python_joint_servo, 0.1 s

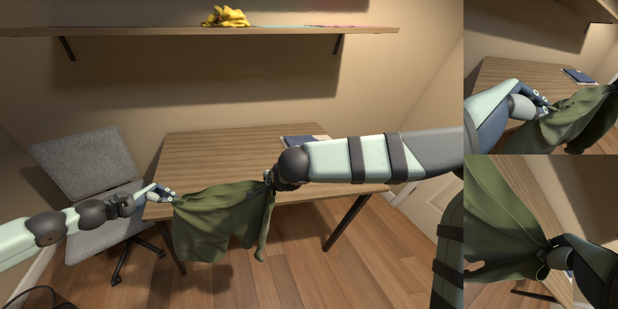R joints 141 26 51 121 62 6 -6, 492 -162 985, 0 -14 -99, 100 -1 0, 0, tips 19 56 96, 17 69 108, 4 34 103, -11 56 102. L joints 118 72 51 120 8 -5 -15, 493 143 988, -3 -89 -45, -100 0 6, 0, tips 9 -33 105, 18 -40 105, 3 -43 107, -11 -39 102. Torso joints 679. Base. Head -5 38. Camera 140 -6 1425, 78 -7 -62, -8 -100 0
right.servo_j([2.453, 0.461, 0.892, 2.106, 1.086, 0.103, -0.097])
right.gripper.move(0.000)
right.move_thumb(0.019, 0.056, 0.096)
right.move_index(0.017, 0.069, 0.108)
right.move_middle(0.004, 0.034, 0.103)
right.move_ring(-0.011, 0.056, 0.102)
left.servo_j([2.054, 1.249, 0.894, 2.100, 0.146, -0.085, -0.256])
left.gripper.move(0.000)
left.move_thumb(0.009, -0.033, 0.105)
left.move_index(0.018, -0.040, 0.105)
left.move_middle(0.003, -0.043, 0.107)
left.move_ring(-0.011, -0.039, 0.102)
torso.move(0.679)
base.move(0.000, 0.000, 0.000)
head.move(-0.085, 0.662)

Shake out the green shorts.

right.servo_j([2.352, 0.405, 0.864, 2.083, 1.083, 0.197, -0.078])
right.move_thumb(0.016, 0.064, 0.090)
right.move_index(0.017, 0.064, 0.108)
right.move_middle(0.004, 0.029, 0.099)
left.servo_j([1.937, 1.202, 0.891, 2.040, 0.076, -0.082, -0.301])
left.move_thumb(0.017, -0.066, 0.087)
left.move_index(0.015, -0.020, 0.095)
left.move_middle(0.004, -0.030, 0.100)
left.move_ring(-0.010, -0.039, 0.103)
